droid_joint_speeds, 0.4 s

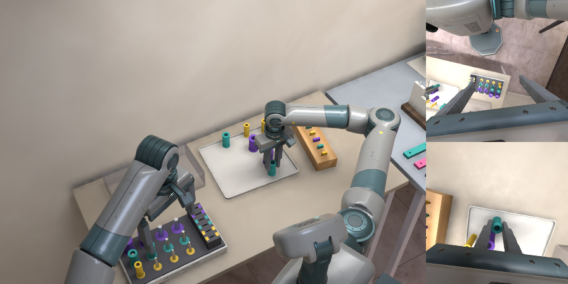R joints 90 76 -89 112 -89 91 -120, 498 -476 58, 0 0 -100, 41 91 0, 28. L joints 145 32 -88 101 144 -108 80, 369 132 488, 0 0 -100, 0 100 0, 128. Torso joints 613. Base. Camera -198 573 1550, 46 -49 -74, -76 -65 -4

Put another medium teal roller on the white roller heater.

[0.36, -0.13, 0.10, -0.02, 0.26, 0.37, 0.13, 1.00, 0.00, 0.00, 0.00, 0.00, 0.00, 0.00, 0.00, 0.00, -0.001, 0.000, 0.000, 0.000]
